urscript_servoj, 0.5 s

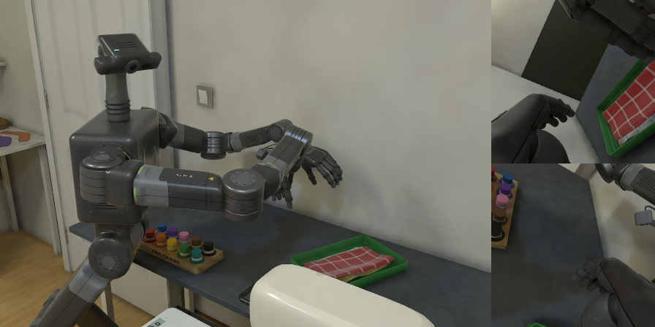R joints 86 8 -78 76 101 -79 -47, 449 80 221, 11 -14 -98, -38 91 -17, 82, tips 15 -2 124, 21 95 125, 4 95 125, -12 96 122, -28 95 107. L joints 50 47 -38 98 65 -53 -27, 588 220 223, 48 0 -88, -53 80 -29, 89, tips 15 5 125, 21 -99 126, 4 -99 126, -13 -99 122, -28 -98 106. Torso joints 327. Base. Camera 389 -1250 831, -4 94 -35, 100 4 0
servoj([1.5044, 0.1418, -1.3588, 1.3202, 1.7545, -1.3805, -0.8289]) # right
rq_move(36) # right
set_thumb([0.015, -0.002, 0.124]) # right
set_index([0.021, 0.095, 0.125]) # right
set_middle([0.004, 0.095, 0.125]) # right
set_ring([-0.012, 0.096, 0.122]) # right
set_little([-0.028, 0.095, 0.107]) # right
servoj([0.8810, 0.8221, -0.6621, 1.7191, 1.1322, -0.9298, -0.4739]) # left
rq_move(19) # left
set_thumb([0.015, 0.005, 0.125]) # left
set_index([0.021, -0.099, 0.126]) # left
set_middle([0.004, -0.099, 0.126]) # left
set_ring([-0.013, -0.099, 0.122]) # left
set_little([-0.028, -0.098, 0.106]) # left
set_torso([0.327])
set_base([0.000, 0.000, 0.0000])

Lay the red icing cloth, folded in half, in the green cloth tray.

servoj([1.5223, 0.1584, -1.3394, 1.4460, 1.7514, -1.3851, -0.7093]) # right
rq_move(0) # right
set_thumb([0.015, -0.010, 0.124]) # right
set_index([0.021, 0.103, 0.125]) # right
set_middle([0.004, 0.103, 0.125]) # right
set_ring([-0.012, 0.103, 0.122]) # right
set_little([-0.028, 0.102, 0.103]) # right
servoj([0.8288, 0.9550, -0.6146, 1.8769, 1.1830, -0.9426, -0.4083]) # left
rq_move(0) # left
set_thumb([0.015, 0.012, 0.123]) # left
set_index([0.021, -0.105, 0.124]) # left
set_middle([0.004, -0.105, 0.125]) # left
set_ring([-0.013, -0.105, 0.122]) # left
set_little([-0.028, -0.103, 0.102]) # left
